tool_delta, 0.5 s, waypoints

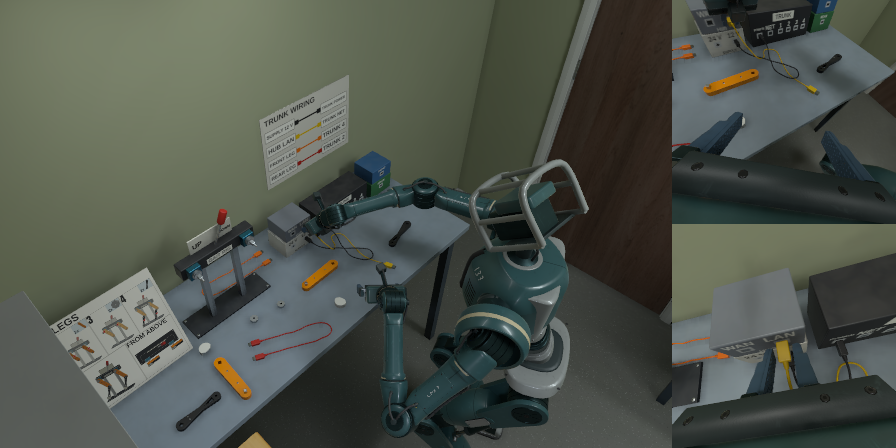R -106 1331 1341, -48 74 48, 71 1 70, 25. L 124 1297 1040, -12 64 76, 99 8 9, 110. Base. Camera 1443, 0 70 71, 100 1 0

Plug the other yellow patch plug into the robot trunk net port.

R508504463511499489500 L500500500
